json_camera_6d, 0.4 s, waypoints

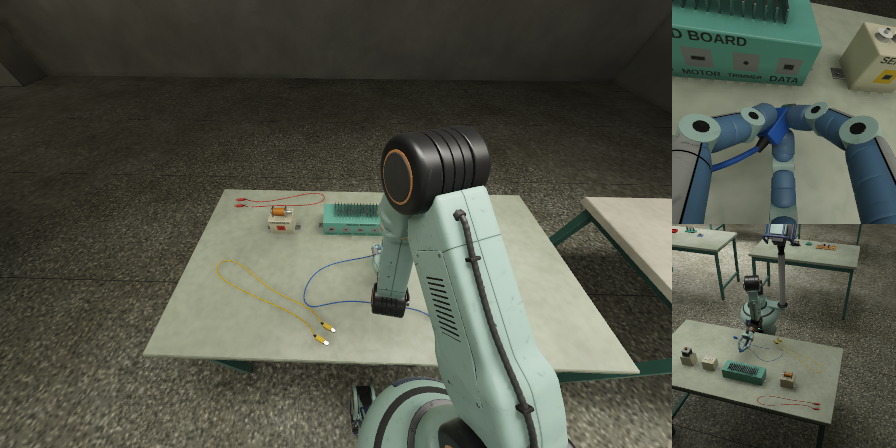R 175 82 759, 20 -39 90, 91 42 -2, 9, tips 0 -15 146, 10 5 145, -11 5 145. Base. Camera 736, 0 -63 -78
{"arm": {"position": [0.175, 0.082, 0.759], "rotation": [0.363, -0.820, -0.442, 0.909, 0.415, -0.024], "gripper": 0.009, "thumb": [0.000, -0.015, 0.146], "index": [0.010, 0.005, 0.145], "middle": [-0.011, 0.005, 0.145]}, "base": [0.000, 0.000, 0.000]}

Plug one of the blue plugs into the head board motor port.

{"arm": {"position": [0.156, 0.074, 0.771], "rotation": [0.531, -0.772, -0.349, 0.847, 0.466, 0.257], "gripper": 0.000, "thumb": [0.000, 0.006, 0.134], "index": [-0.008, -0.008, 0.131], "middle": [0.007, -0.008, 0.132]}, "base": [0.000, 0.000, 0.000]}
